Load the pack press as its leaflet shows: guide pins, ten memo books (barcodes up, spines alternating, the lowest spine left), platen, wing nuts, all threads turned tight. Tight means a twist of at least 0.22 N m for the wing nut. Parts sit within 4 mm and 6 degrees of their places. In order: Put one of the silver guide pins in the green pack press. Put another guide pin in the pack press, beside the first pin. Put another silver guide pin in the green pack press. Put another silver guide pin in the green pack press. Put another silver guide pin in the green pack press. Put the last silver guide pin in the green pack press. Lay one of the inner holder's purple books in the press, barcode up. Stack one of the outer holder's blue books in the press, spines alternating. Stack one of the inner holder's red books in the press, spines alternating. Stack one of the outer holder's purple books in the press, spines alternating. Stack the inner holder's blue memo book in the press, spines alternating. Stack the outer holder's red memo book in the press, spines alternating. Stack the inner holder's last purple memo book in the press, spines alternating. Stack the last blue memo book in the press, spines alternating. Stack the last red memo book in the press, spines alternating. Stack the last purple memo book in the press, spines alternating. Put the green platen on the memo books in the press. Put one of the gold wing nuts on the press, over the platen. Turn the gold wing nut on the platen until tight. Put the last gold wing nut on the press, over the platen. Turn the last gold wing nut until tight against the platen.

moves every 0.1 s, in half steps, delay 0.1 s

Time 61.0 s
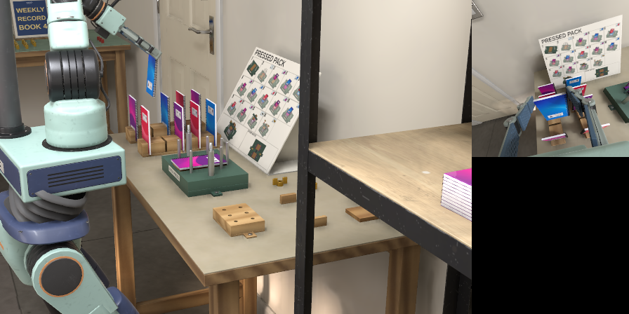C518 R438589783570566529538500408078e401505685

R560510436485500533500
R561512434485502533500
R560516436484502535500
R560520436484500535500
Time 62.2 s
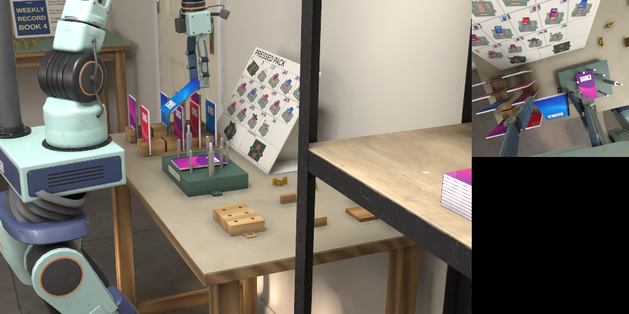C518 R475602740501600501539500408078e436498668

R541538429485500533500
R539540428485500533500
R537542424485500533500
R533546427486500531500
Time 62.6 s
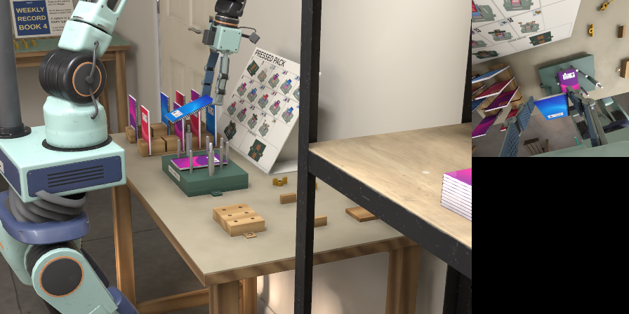C518 R484610724476596490539501408078e450504671

R528556431486500531500
R520564445489500524500
R511564469493500512500
R503550488
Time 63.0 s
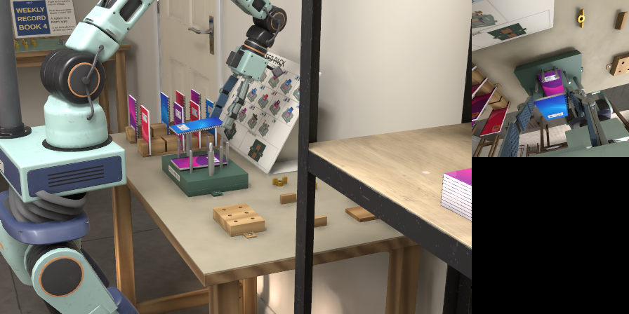C518 R491622710454587482539501408078e466516673

R501524498
hold
hold
hold
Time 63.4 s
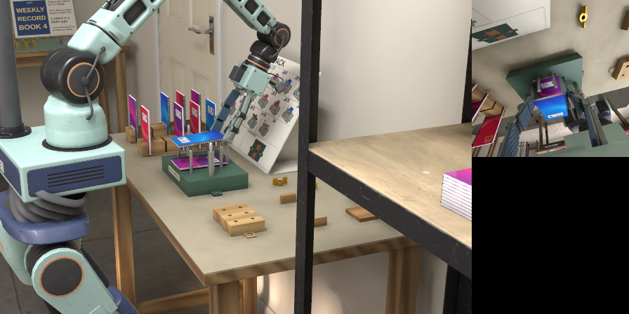C518 R491629708453586481539500408078e468519674

R500520500501498498500
R501540498502498497500
R501548498
R503542499
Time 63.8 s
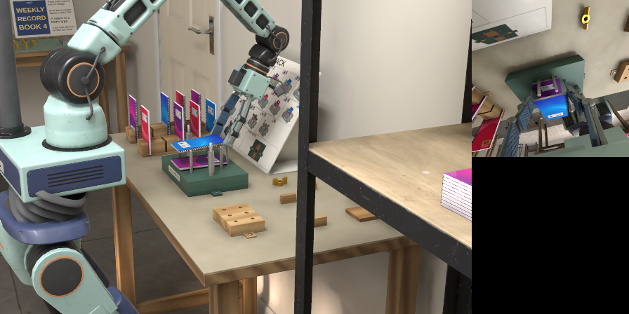C518 R491635708455587481540501408078e470522676

R503536499
R503528499
R501516498
hold
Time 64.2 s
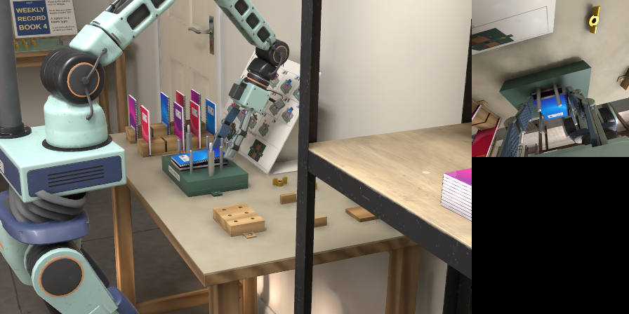C518 R491642708455587481540501408078e472525677

hold
hold
R500500500500500500517
hold
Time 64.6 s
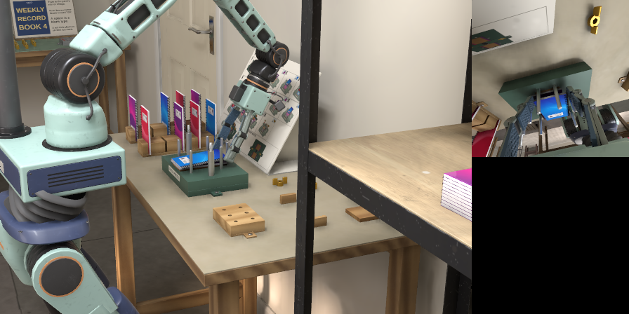C518 R491642708455587481540501408078e472525677

hold
hold
hold
hold
R502482501
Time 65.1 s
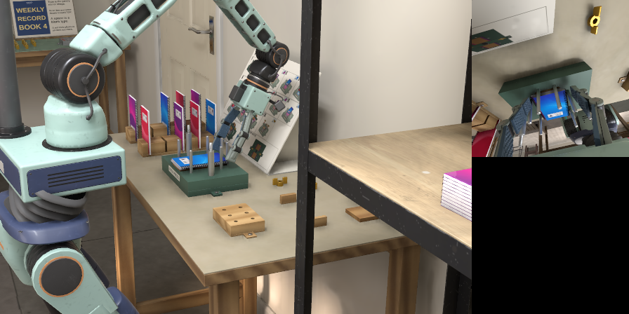C518 R491642708455587481540501408095e472525677

R505450503
R508420507501500498500
R507406508501500498500
R499400513504500493500
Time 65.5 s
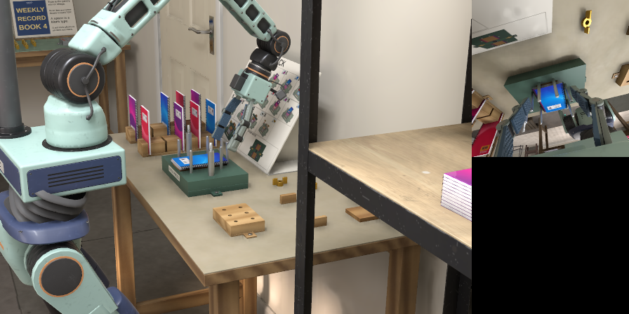C518 R493629708456588482540501408095e467518674

R486402520505500487500
R468410528508500479500
R455424534512500472500
R448434537514500469500
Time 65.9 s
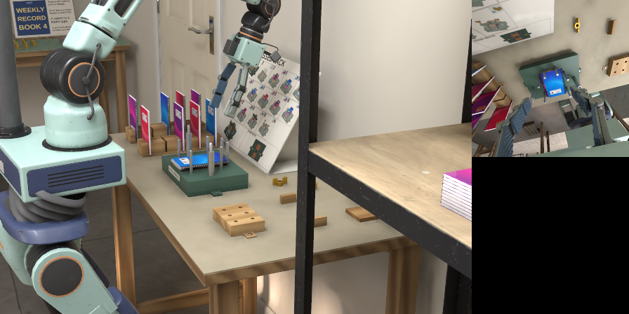C518 R488609713468594487540501408095e452503667

R447442536514500469500
R447450539514500469500
R445456540514502469500
R444464537514500469500
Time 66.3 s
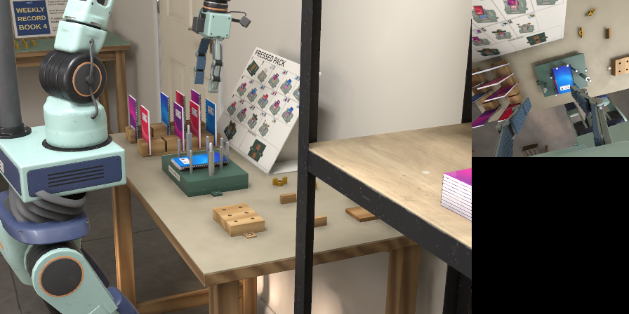C518 R476597721492600497540500408095e433493657

R446472538514500469500
R446480538514500469500
R444490537514500469500
R444498537514500469500
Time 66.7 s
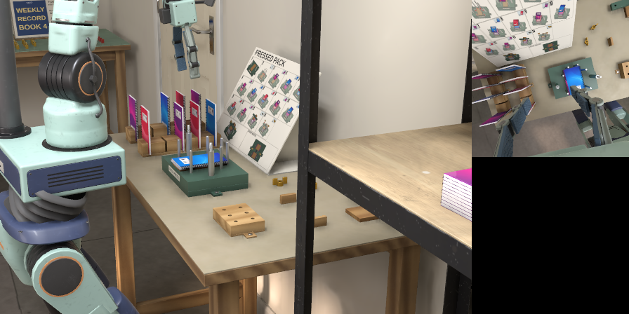C518 R464592729517598507539500408095e421489649

R444506537514500469500
R444514537514500469500
R442522536514500469500
R443532534514500469500
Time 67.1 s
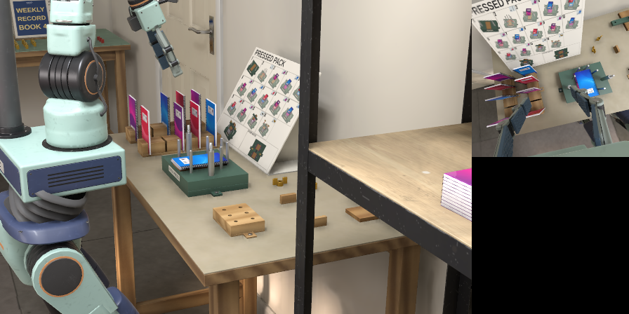C518 R452594738541590516539499408095e417489650

R445540535514500469500
R445546535514500469500
R447550536514502469500
R447550536515500467500
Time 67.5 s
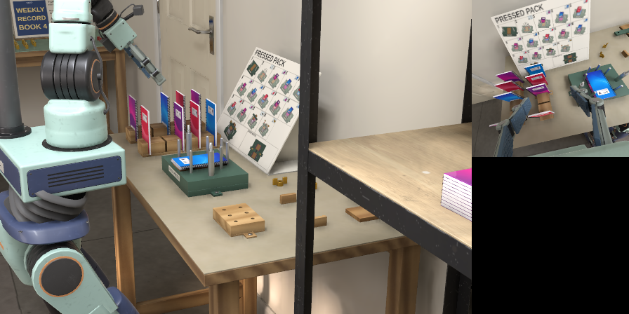C518 R442601744559577524538499408095e414492661

R448550537515500467500
R457552531513500473500
R474556522510500483500
R490544510505500491500
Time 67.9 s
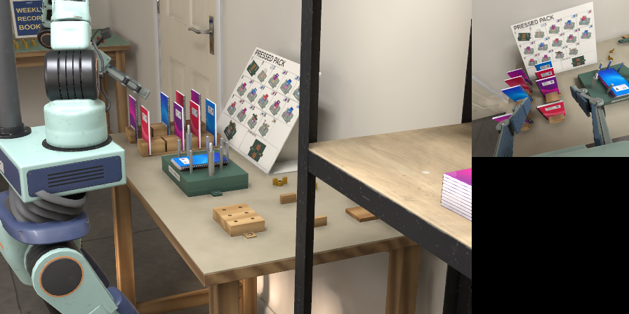C518 R430614753577556531537499407095e402507687

R496520502
R500504500500498500500
R501500498
hold
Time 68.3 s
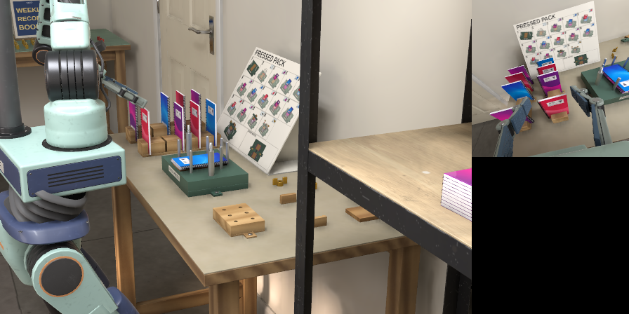C518 R429618754578554532538500407095e401509689

R506510501
R515526506
R517532510501500498500
R512526507
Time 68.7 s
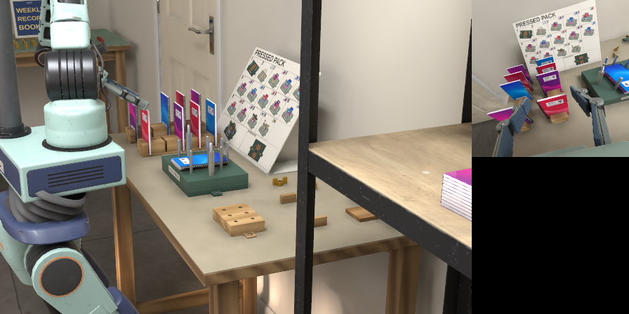C518 R431622755578554532538500407095e401511692

R505516503
hold
hold
hold
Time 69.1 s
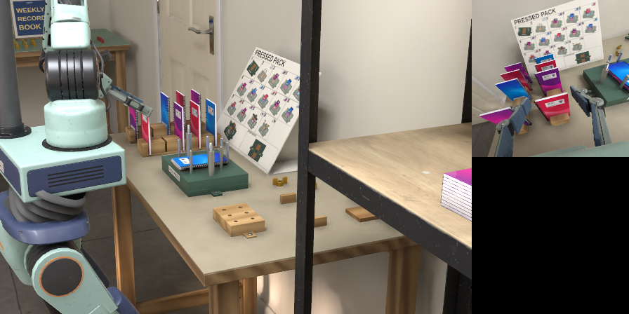C518 R432625756578553532538500408095e401513694

R500500500500500500477
hold
hold
hold
hold
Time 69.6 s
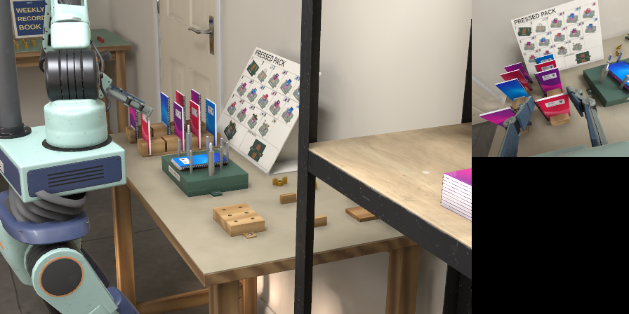C518 R432625756578553532538500408078e401513694

hold
R500486500
R500456500
R500428500
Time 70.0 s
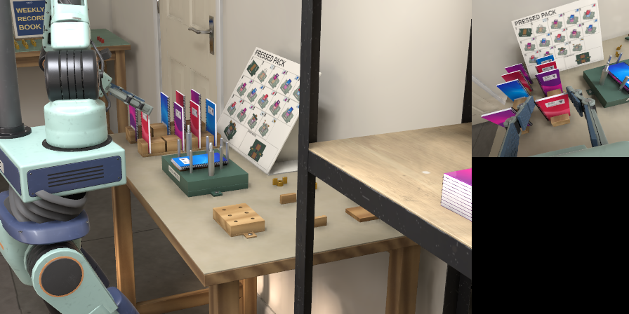C518 R432620756578553532538500408078e402510691

R500412500
R502404501500500500500
R504402500499500502500
R518408492497500510500
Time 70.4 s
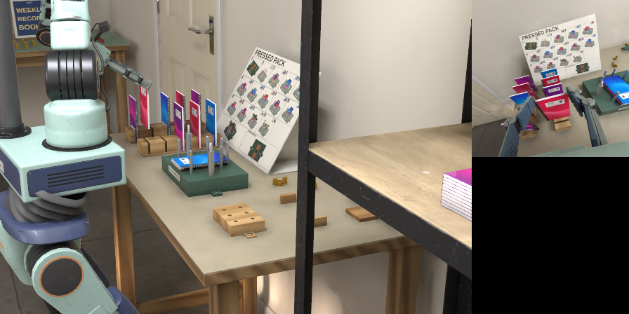C518 R433603756578554532539500408078e404502681

R539428481492500521500
R555452472488500528500
R560478468486502531500
R557498469486502531500
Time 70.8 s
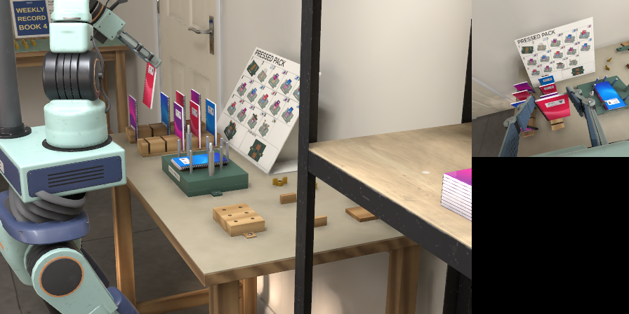C518 R443589750565571527538500408078e413491659

R557506469486500531500
R558510467486500531500
R558514467488500532500
R556518468486500531500
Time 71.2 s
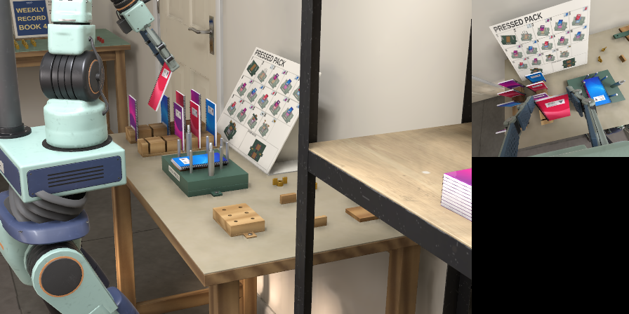C518 R456592742545587519538500408078e418490652

R557520466486500531500
R555524465485500533500
R552526466485500533500
R549528464486500531500
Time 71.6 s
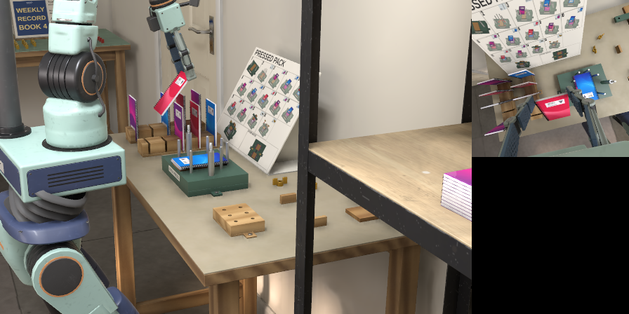C518 R466596735524597510538500408078e423490653

R548532461486500531500
R546534460486500531500
R544536461486500531500
R542538460485500533500
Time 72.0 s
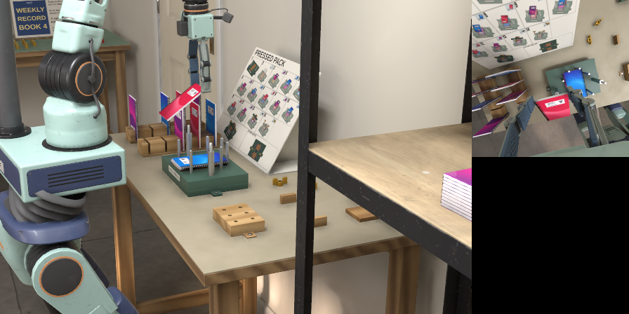C518 R476603727499600500538500408078e433494659

R540538459485500533500
R539540456485500533500
R535542456486498531500
R531548455486500531500
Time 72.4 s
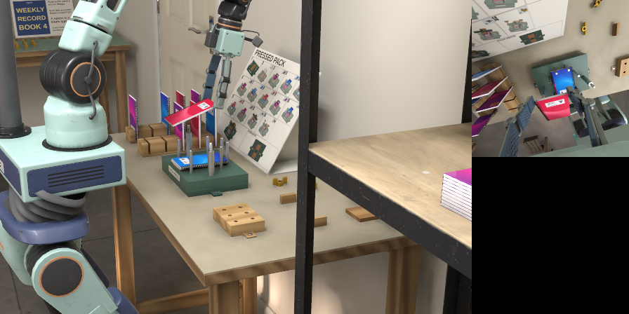C518 R485611718474596489539501408078e450502667

R528560456486500531500
R521568464488500525500
R510566478492500514500
R502548492
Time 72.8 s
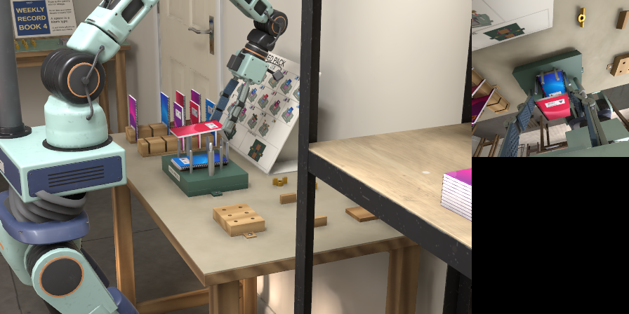C518 R490626709453586481539500408078e468518673

R501522498500500500500
hold
hold
hold
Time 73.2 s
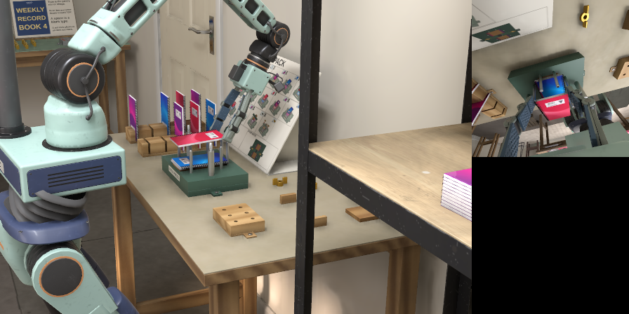C518 R491629709453586481539500408078e469520674

hold
R500518500501500498500
R502538501502500497500
R502544501
R501540503
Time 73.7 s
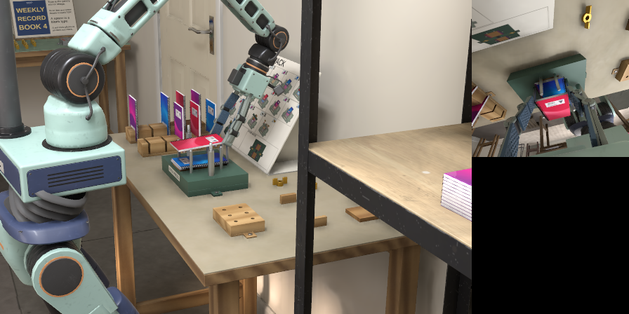C518 R491634709455587481539500408078e471522675

R501534503
R501526503
R500514500
hold
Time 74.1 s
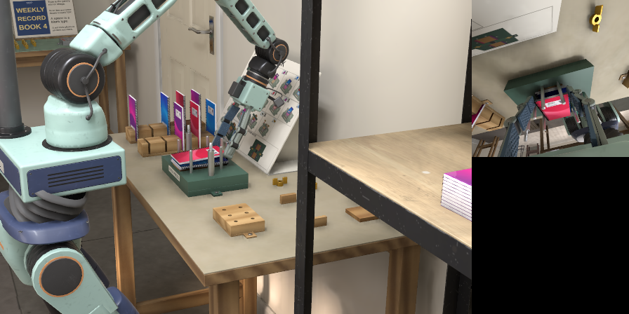C518 R491641710454587481539500408078e472525677

R500500500
hold
R500500500500500500517
hold
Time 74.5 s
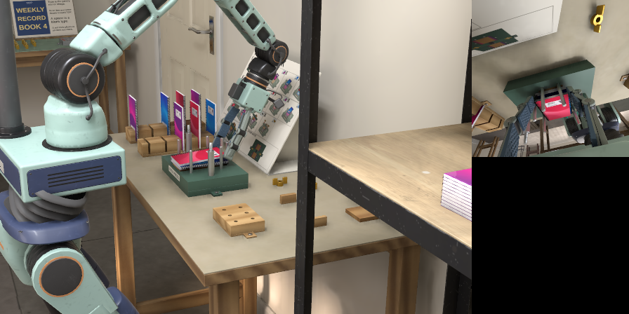C518 R491641710455587481539501408078e472525677

hold
hold
R502494501
R505466503
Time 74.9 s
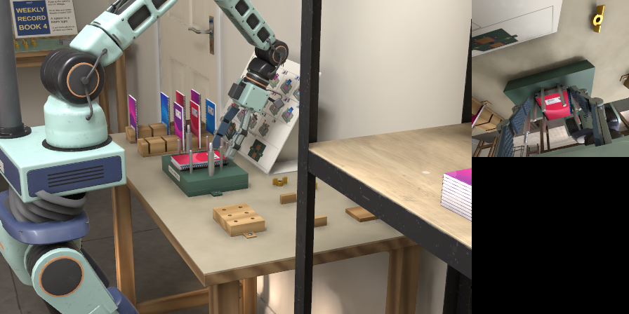C518 R491640710455587481539501408095e472525677

R507436504
R507414508501500498500
R504402514503500495500
R488406525504500489500
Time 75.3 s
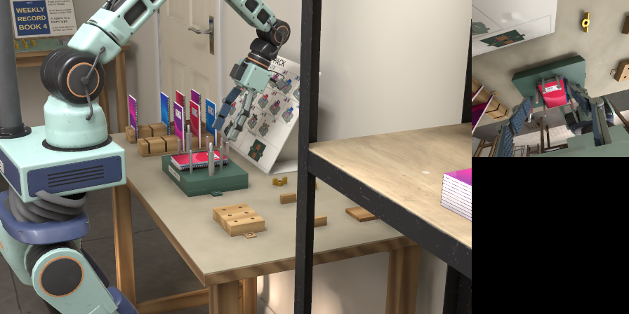C518 R492623712457588483539501408095e467517673

R469414538507500483500
R452432551510500475500
R444446557513500470500
R437458561514500469500
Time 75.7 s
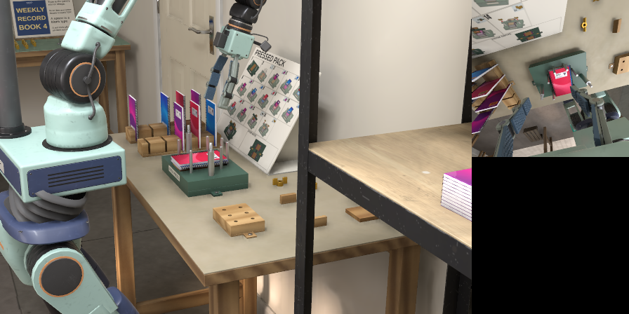C518 R483608722474596489539501408095e450503668

R436462562514500469500
R437464561514500469500
R437466561515500467500
R435474560515500467500
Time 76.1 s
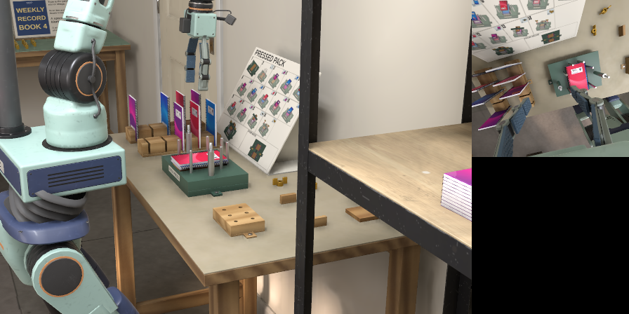C518 R471601734495600498539500408095e438497665

R434480561514498469500
R434488561514498469500
R433494560515500467500
R433502560515500467500
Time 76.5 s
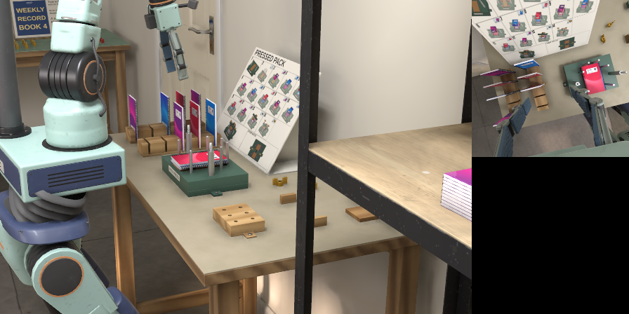C518 R457597747521597508539500408095e425493663

R435510560514500469500
R435516560515500470500
R435522560515500470500
R433528560515500467500
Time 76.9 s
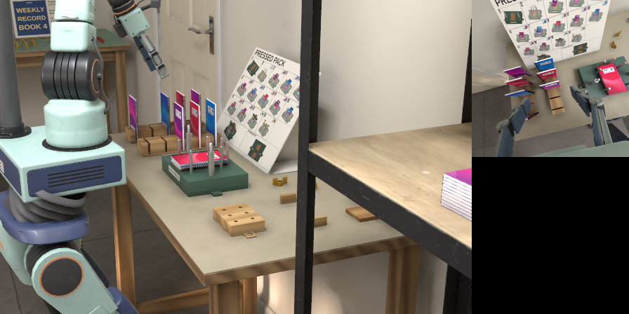C518 R441600762547586519539500408095e414497672

R435534560515500467500
R435536560515500467500
R438538559515500467500
R437538561515498467500
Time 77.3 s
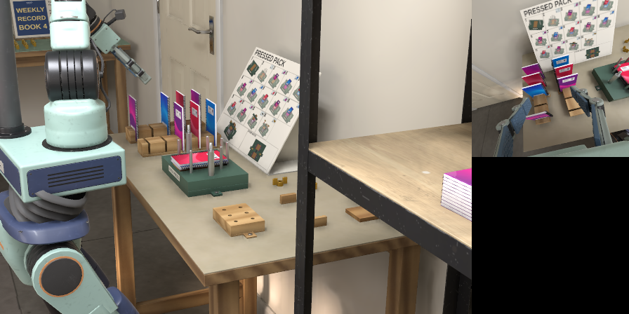C518 R428606773564572526538500407095e403504684

R441540558514498469500
R460544541511500476500
R479548525506500485500
R494530510
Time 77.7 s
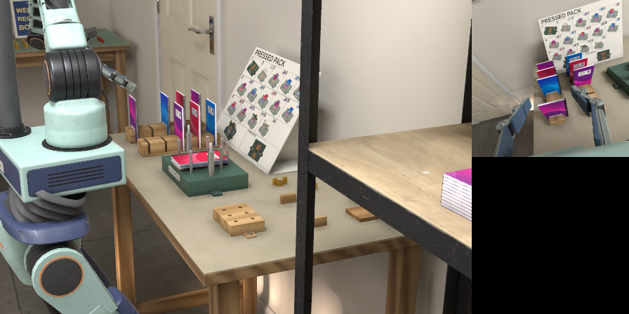C518 R417616784577555531538500407095e387520697

R501510503501498498500
hold
hold
R507518500499500502500
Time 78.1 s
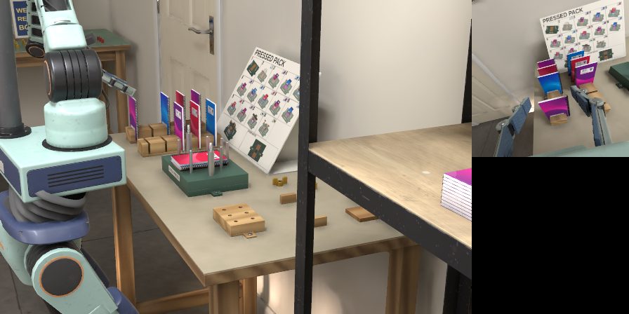C518 R417618785578553532538500408095e385525699

R513536501
R515536502499502502500
R508522502
R503508502
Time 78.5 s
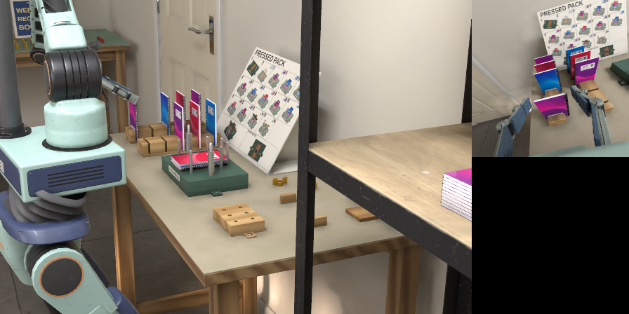C518 R419625786578554531538500407095e385528702

hold
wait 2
R500500500500500500477
hold
hold
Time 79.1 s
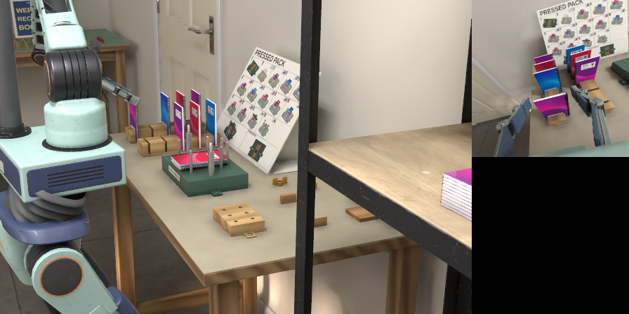C518 R420625786578554531538500407093e385528702

hold
hold
hold
R500484500
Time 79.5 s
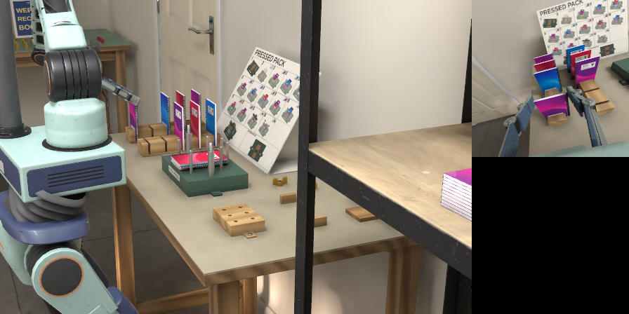C518 R420625786578554531538500407078e385528702

R500456500
R500428500
R500412500500500500500
R500400500
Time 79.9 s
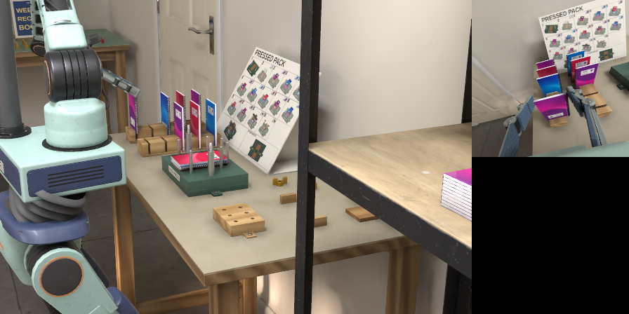C518 R420614786578554532538500407078e388520697

R504396498500500500500
R520406486498500508500
R542426467492502518500
R560454452488502528500
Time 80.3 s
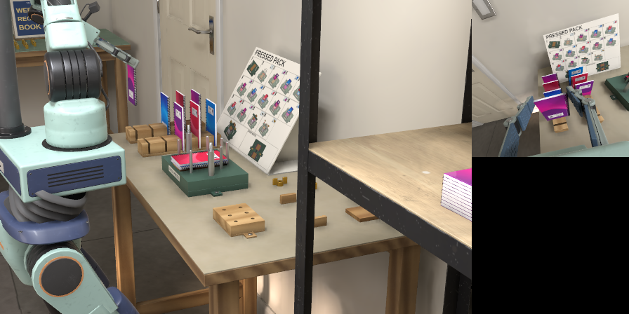C518 R421594784576557532538500408078e392511690

R570480443486500531500
R573500441485500533500
R572510440484502535500
R569514441485502533500
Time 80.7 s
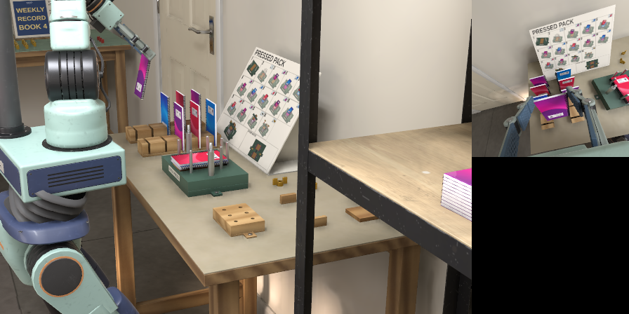C518 R437589771558577524539500408078e410498674

R569516441485500533500
R570518439485500533500
R570520439485502533500
R566524439485502533500
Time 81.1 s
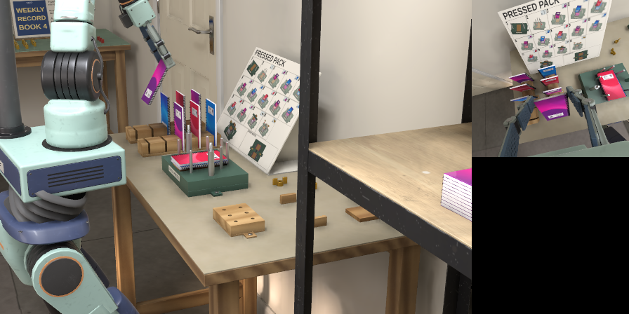C518 R451593759539590516539500408078e418495668

R564526438485500533500
R565530436485500533500
R562532437485500533500
R559534435485500533500
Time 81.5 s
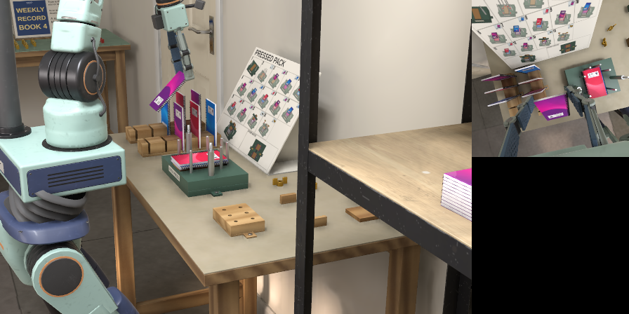C518 R465599745514599506538500408078e428495665

R555536433485500533500
R555536433485500533500
R552538431484500532500
R547540430484500532500
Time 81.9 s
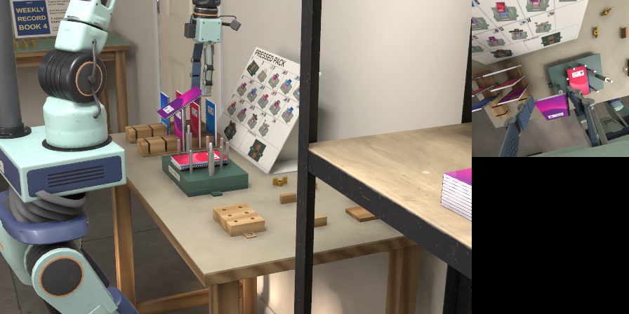C518 R478607729485599494539500408078e445501669

R545542431485500533500
R543548430486498531500
R538556434487500530500
R528564447489500524500
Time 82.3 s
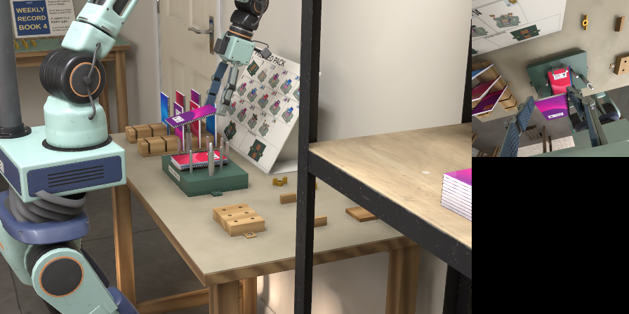C518 R487615715464592485539500408078e458509671

R515566470493500512500
R504548489498500503500
R499522497
hold
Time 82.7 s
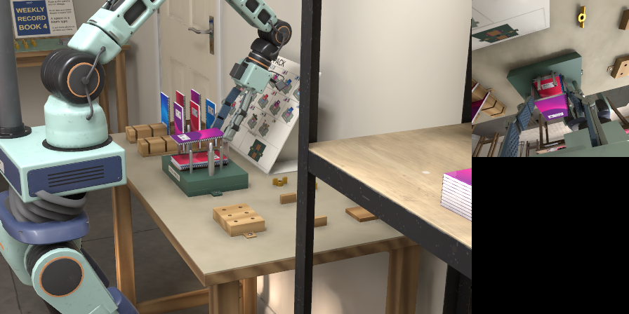C518 R491628708453586480539500408078e469520674

hold
hold
R502516501501500498500
R502534501
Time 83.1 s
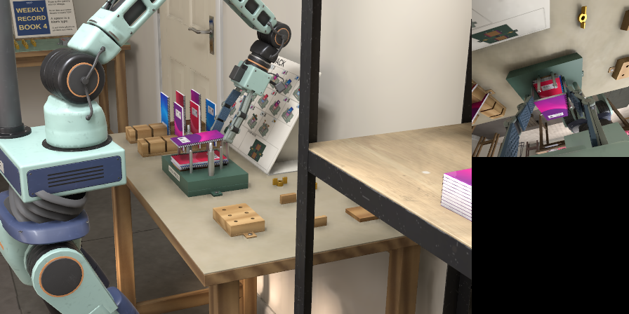C518 R491629708453586481539500408078e469520674

R503538499501498498500
R503536499
R501530498
R501522498
